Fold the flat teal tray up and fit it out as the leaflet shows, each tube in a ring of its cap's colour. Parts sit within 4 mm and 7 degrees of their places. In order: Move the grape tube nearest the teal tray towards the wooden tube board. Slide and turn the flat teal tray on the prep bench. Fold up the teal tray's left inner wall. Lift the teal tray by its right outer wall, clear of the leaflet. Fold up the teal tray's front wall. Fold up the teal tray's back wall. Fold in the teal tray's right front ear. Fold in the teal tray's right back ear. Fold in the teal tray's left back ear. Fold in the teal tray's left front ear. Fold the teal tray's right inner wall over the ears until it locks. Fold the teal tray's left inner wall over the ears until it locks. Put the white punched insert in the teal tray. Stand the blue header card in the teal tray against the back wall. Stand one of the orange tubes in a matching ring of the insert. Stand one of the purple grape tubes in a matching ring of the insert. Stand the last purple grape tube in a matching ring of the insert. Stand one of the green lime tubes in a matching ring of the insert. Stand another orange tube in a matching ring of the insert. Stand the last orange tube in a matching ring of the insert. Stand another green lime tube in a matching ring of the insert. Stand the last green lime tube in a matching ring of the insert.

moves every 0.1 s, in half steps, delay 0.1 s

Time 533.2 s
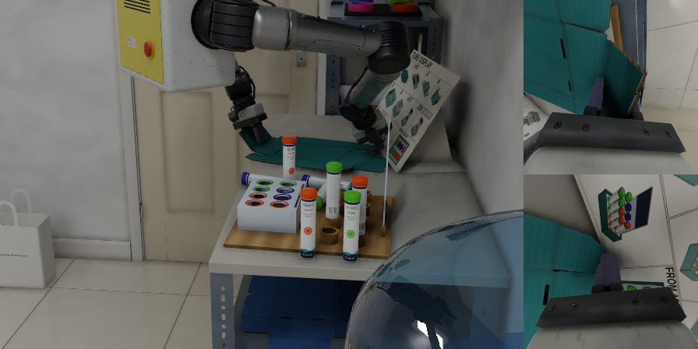C520 R586661757547577543587452490000e573576673 L496666778527595484418532548023e455561831

L502500497519502533500e581476468
L502502497519500533500e579482464
L502502497519500533500e569492465
L502502497518500532497e555504468
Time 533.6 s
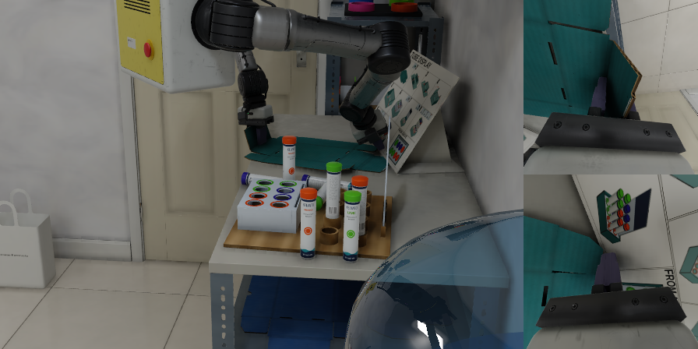C520 R586662756547577543587452490000e573576673 L496666777503600498414504551016e471557824

L501502498518500532500e542514474
L500500500518500532500e536520475
L498500499519500530500e530528478
L496500500516502527500e523530481
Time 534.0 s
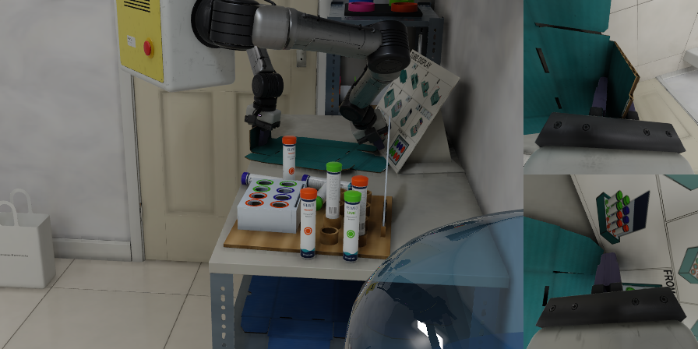C520 R586662757547577543587452490000e573576673 L497666777480597511416477549014e479562819

L497500501508502517500
L497502501503500507500
L499502502501500503497
L498502499499502502509
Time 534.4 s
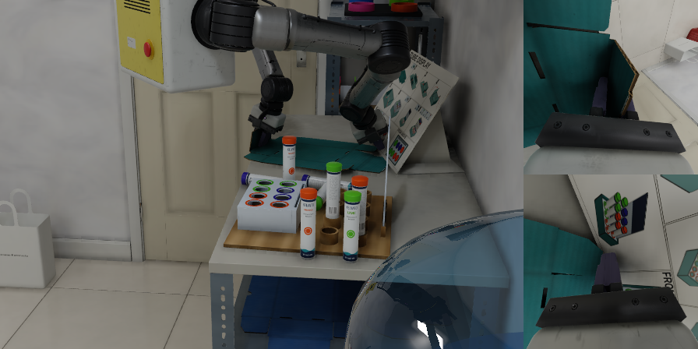C520 R586661757547577543587452490000e573576673 L497666777471594517419466547014e481563817

hold
hold
L499500502
hold
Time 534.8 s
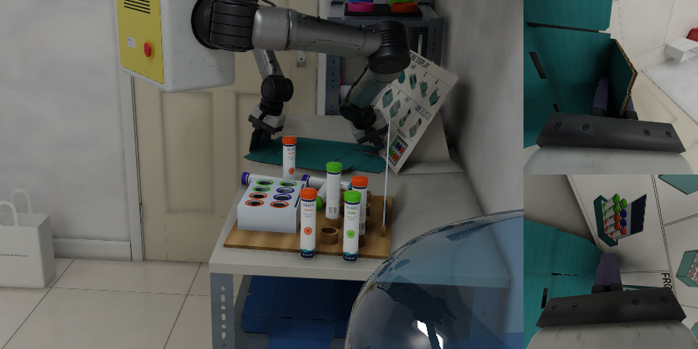C520 R586661757547577543587452490000e573576673 L497666777471594517419466548014e480563817

hold
hold
hold
hold
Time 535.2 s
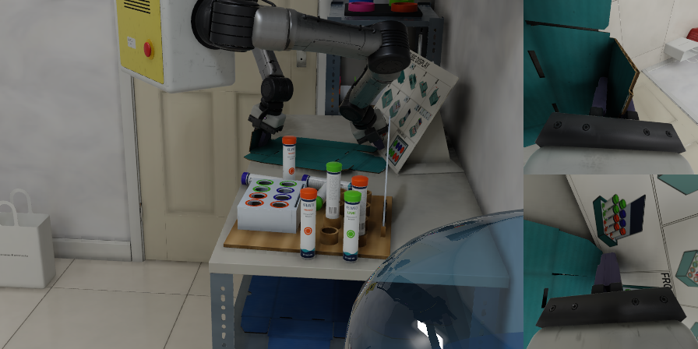C520 R586661756548577543587452490000e573576673 L497666777471594517419466548014e480563817

hold
hold
hold
hold
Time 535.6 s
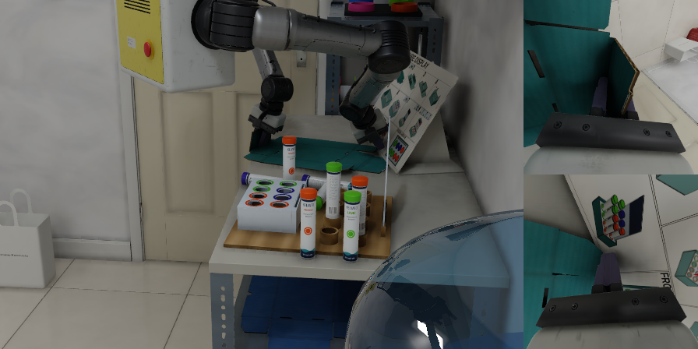C520 R586661757547577543587452490000e573576673 L497666777471594517419466548014e480563817

hold
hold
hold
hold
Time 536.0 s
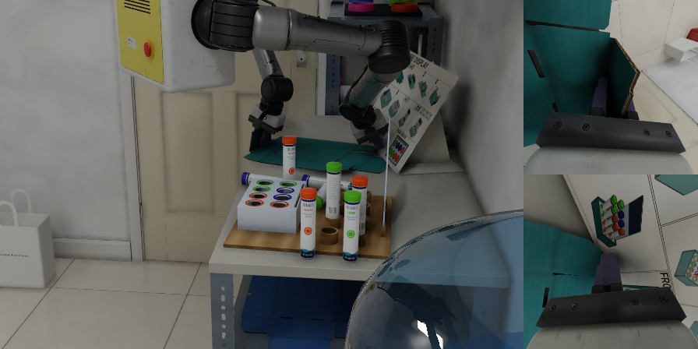C520 R586661756548577543587452490000e573576673 L497666777471594517419466548014e480563817

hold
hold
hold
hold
